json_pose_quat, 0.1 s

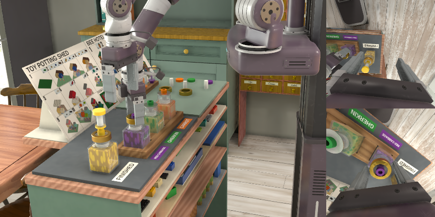R 438 168 989, 0 -1 -100, -52 86 0, 68. L 414 394 1154, 1 0 -100, 34 94 0, 94. Base. Camera 120 1490 1534, 16 -92 -36, -99 -15 -4
{"right": {"position": [0.438, 0.168, 0.989], "rotation": [0.000, 0.269, -0.963, 0.003], "gripper": 0.068}, "left": {"position": [0.414, 0.394, 1.154], "rotation": [0.004, 0.172, 0.985, 0.000], "gripper": 0.094}, "base": [0.000, 0.000, 0.000]}

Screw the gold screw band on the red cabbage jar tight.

{"right": {"rotation": [0.005, 0.501, -0.866, 0.002]}}
